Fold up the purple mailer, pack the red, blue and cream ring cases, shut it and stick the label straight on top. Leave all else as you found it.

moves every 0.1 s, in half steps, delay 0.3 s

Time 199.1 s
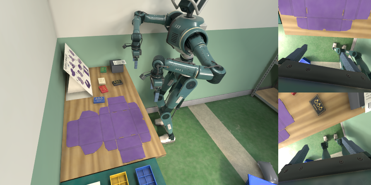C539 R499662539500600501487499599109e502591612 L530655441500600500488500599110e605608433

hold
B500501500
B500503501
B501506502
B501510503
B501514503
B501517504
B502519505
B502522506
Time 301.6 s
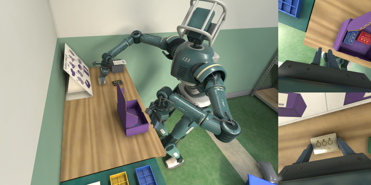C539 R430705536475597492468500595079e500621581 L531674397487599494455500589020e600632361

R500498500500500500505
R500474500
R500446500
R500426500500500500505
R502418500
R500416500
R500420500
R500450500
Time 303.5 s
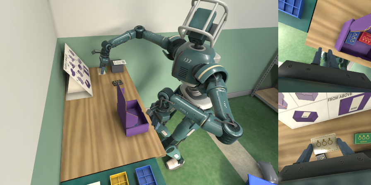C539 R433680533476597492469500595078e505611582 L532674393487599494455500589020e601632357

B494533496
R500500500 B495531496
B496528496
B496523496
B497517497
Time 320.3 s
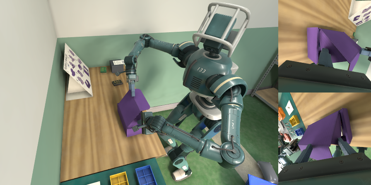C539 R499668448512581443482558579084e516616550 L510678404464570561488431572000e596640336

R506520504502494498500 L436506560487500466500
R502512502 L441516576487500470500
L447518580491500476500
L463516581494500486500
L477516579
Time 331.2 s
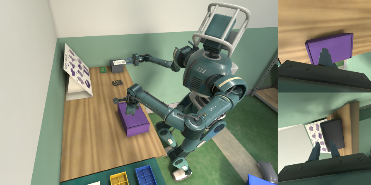C539 R474688594405511470512599500029e591677571 L494673414487596523503477597000e561624357

hold
hold
hold
hold
hold
hold
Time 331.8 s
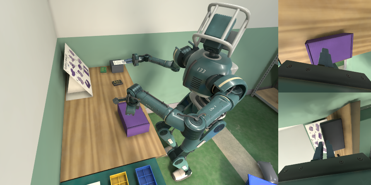C539 R474688594405511470512599500007e590677571 L494673414487596523503477597000e561624357

hold
R498490500500500498500
R494478498502500498500
R484464495502500498500
R476460493504500496500
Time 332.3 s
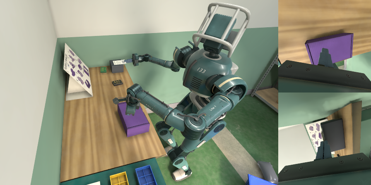C539 R474687594405511470511599501000e590678571 L495673414487596523503477597000e561624357

R474454491504500494500
R472450491502500494500
R470446489502500494500
R469446485502500494500
R481456465502504496500
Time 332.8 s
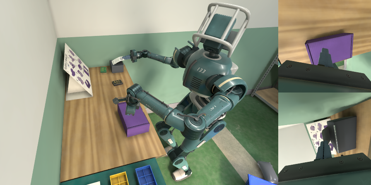C539 R468677592406515471515599505000e589672577 L494673414487596523503477597000e561624357

R494470440502508500500e521474515
R505482420500512506500e534474513
R513492415500514508500e535448525
R514494439500510506500e515406541
R509494458498504506500e488382544
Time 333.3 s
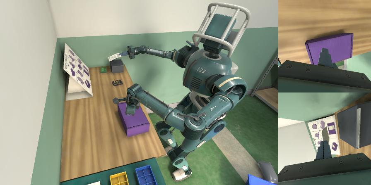C539 R463666582405518475518598506000e589661584 L494673414487596523503477597000e561624357

R503498464496502504500e477402531
R503500468498502504500e476440515
R503500476
R505500478500504502500
R505500476500504502500
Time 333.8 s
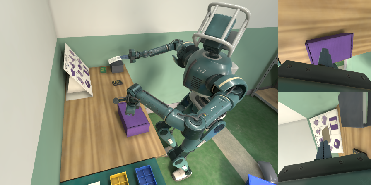C539 R466665567403513481513599503000e591638593 L494673414487596523503477597000e561624357

R505500474500504502500
R508500450500506504500e468472503
R517500417498508506500e446464502
R523504401498508506500e426468497
R527506399500506506500e418478493
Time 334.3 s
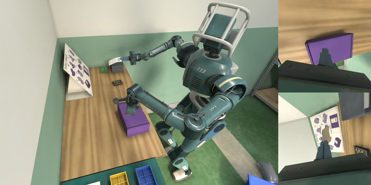C539 R468665560402511485510599503000e587630595 L494673414487596523503477597000e561624357

R529508399500502504500
R531508399498498504500
R531508399498496502500
R533510399500494502500
R533510399500492502500
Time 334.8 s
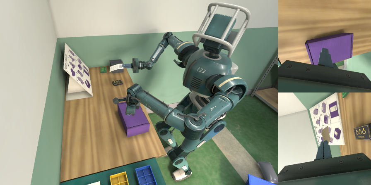C539 R475666533401506489506600502000e568624593 L494673414487596523503477597000e561624357

R533512399500492500500
R532512397500492500500
R534512397500492500500
R535510399498494500500
R535510399498494500500
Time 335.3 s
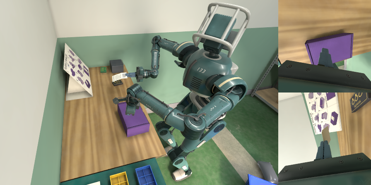C539 R484669505402505483504600502000e544629582 L494673414487596523503477597000e561624357

R534512397500492500500
R533512399500492500500
R533512399500492500500e458542395
R534512397500492500500e462532387
R534512397500492500500e474530389
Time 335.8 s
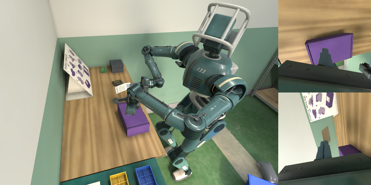C539 R494672477403504476504600501000e524642559 L494673414487596523503477597000e561624357

R535510399500492500500e486532396
R537512399498492500500e497532400
R535512401498492500500e505530406
R524506433500494500500
R509502476
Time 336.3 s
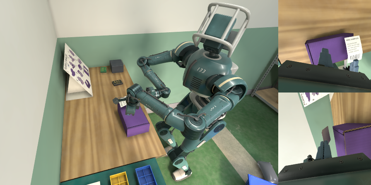C539 R503675449405504469504600502000e516652530 L495673414487596523503477597000e561624357

R500500498
hold
hold
hold
hold
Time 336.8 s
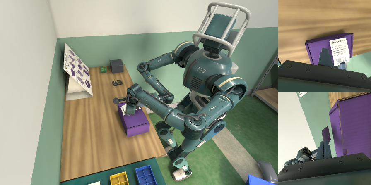C539 R508677438406504466503600501000e517656516 L494673414487596523503477597000e561624357

R498498502
hold
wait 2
R504514500502500494500 L487510524492498498500
R508526502504500490500 L474522549486496494500
R510532504504498488500 L468526561484496495500
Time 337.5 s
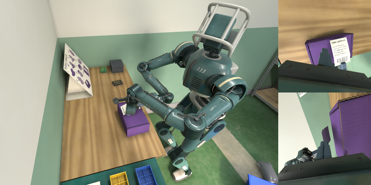C539 R507676438406504466503600501000e516656516 L494673414487596523503477597000e561624357

R510530502506498488500 L472526555486496494500
R508518500504500492500 L478526545488498496500
L485528535490500496500
L489528530492500498500
L491526526494498498500
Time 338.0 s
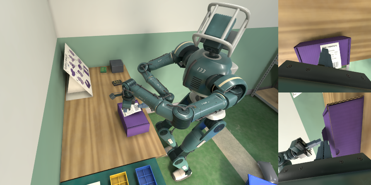C539 R509682439407512466512599505000e518658517 L488678425490599512499488599000e551624371

L495526516
L498526506498500500500
L500516500
hold
hold
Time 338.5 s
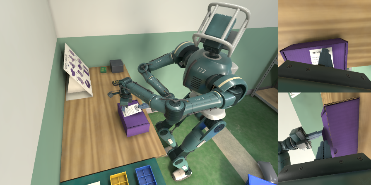C539 R510683439407514466513599505000e518658517 L485685433493600505498495600000e547627382

R502498500500498500513
R502496500
R502496500500500500500
R504496502500498500500
R518498511498490500500
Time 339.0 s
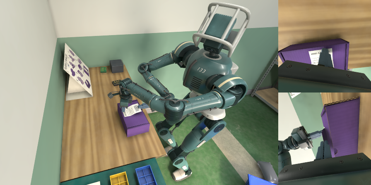C539 R509683439407514466513599505001e518658517 L485686433493600505498495600000e547628383

R535502521498482498500
R543502525498478498500
R539504521496478500500
R520516513496472500500 L500500498
R504526508496468498500 L504492500
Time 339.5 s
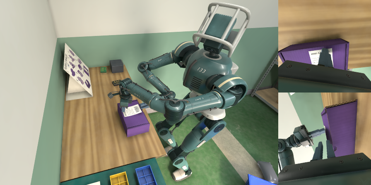C539 R514682441410514459513599505013e517657521 L485686433493600505498495600000e547628383

R496530506496466498500 L516492505e506488486
R496530506496466498500 L528496511
R494528504496470498500 L522508507
R492524498498474500500 L508514504
R488518492498484500500e507494522 L502504502
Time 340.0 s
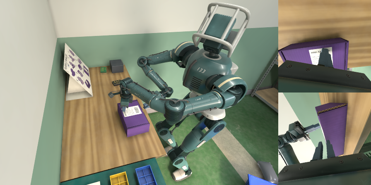C539 R519688445427513433513599505013e516649537 L488685434492600505498495600000e547626381

R488508488e508508512 L504492502
R492502492 L516492507
L526498509
L520508507
L508514504
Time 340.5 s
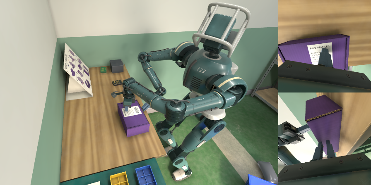C539 R517693444438512422513599505013e517647542 L490686435493600504498495600000e547626380

R500500500 L502510502
L502506502
L514504506
L528506511
L535506515
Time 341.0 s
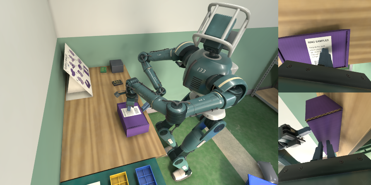C539 R517692444438512422513599505013e517648542 L494687436492600504498495600000e548627378

L535506515
L534504513
L536504513
L536504513
L532500513
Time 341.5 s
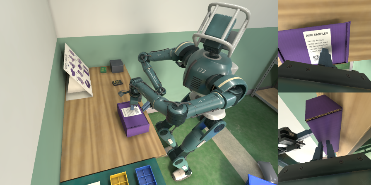C539 R517693444438512422513599505013e517648542 L500687438492600504498496600000e549627377

L520486509e500488498
L506472502e502480494
L500478500
L500492500
hold
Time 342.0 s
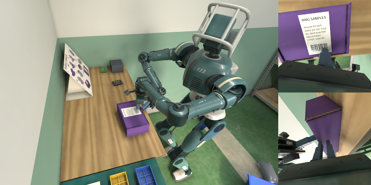C539 R517693444438512423513599505013e517648542 L508686442492600504498496600000e550627375

hold
R505488522502500498527 L513470470500498500540
R508476548504500494500 L528444439500494500540
R494474566e527464583 L535450415498488502540
R475478575e554472610 L535470403496482502540
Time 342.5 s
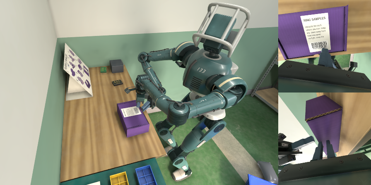C539 R517693444438512423513599505013e517648542 L508683442493600504498495600000e550625375

R459482581498500502500e572474616 L533482399496478500540
R455484584e580468607 L533482399496478500540
R453486584500500502500e579464589 L534482397496478500540
R453484586500500502500e581464575 L534484397496478500535
R453484586498500504500 L532484397496478500500
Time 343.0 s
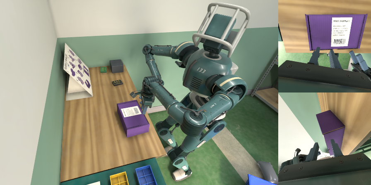C539 R512686461438514423515599506040e528640565 L517673419491600502485497599036e562619356

R455488580 L531484403496480500500
R472492547 L520490441498488500500
R489496516500500500500
hold
L498500500
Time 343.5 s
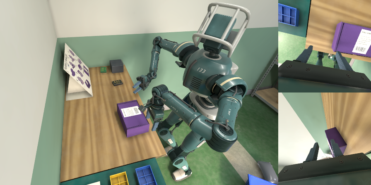C539 R500683484438512423513599505040e548630585 L526668392490599497466500594080e583618340

hold
hold
R502500498
hold
R502500498
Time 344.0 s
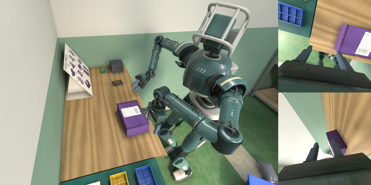C539 R498682486438512423513599505040e550629586 L527668389490599496464500593080e585618339

hold
hold
hold
hold
hold
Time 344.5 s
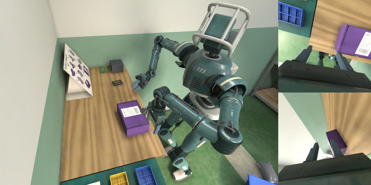C539 R498682486438512423513599505040e550629586 L527668389490599496464500593080e585618339

hold
hold
hold
hold
hold
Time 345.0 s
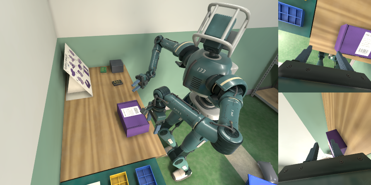C539 R498682486438512423513599505040e550629586 L527668389490599496464500593080e585618339

hold
hold
hold
hold
hold
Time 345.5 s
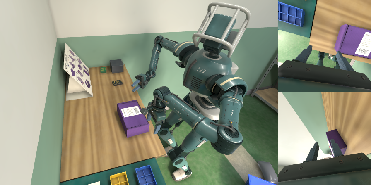C539 R498682486438512423513599505040e550629586 L527668389490599496464500593080e585618339

done
